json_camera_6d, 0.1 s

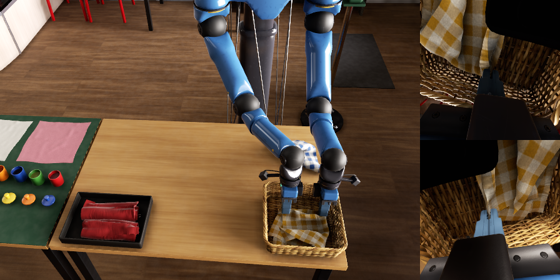R 267 243 1289, 1 84 54, -10 54 -84, 4. L 395 250 1277, 1 84 54, 10 -54 84, 2. Base. Camera 1156, -3 -70 -72
{"right": {"position": [0.267, 0.243, 1.289], "rotation": [0.994, 0.045, -0.096, -0.105, 0.538, -0.836], "gripper": 0.004}, "left": {"position": [0.395, 0.250, 1.277], "rotation": [-0.995, -0.042, 0.090, 0.098, -0.538, 0.837], "gripper": 0.002}, "base": [0.000, 0.000, 0.000]}

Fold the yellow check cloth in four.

{"right": {"position": [0.268, 0.239, 1.300], "rotation": [0.995, 0.047, -0.093, -0.104, 0.571, -0.814], "gripper": 0.006}, "left": {"position": [0.396, 0.246, 1.289], "rotation": [-0.995, -0.044, 0.088, 0.097, -0.571, 0.815], "gripper": 0.006}, "base": [0.000, 0.000, 0.000]}
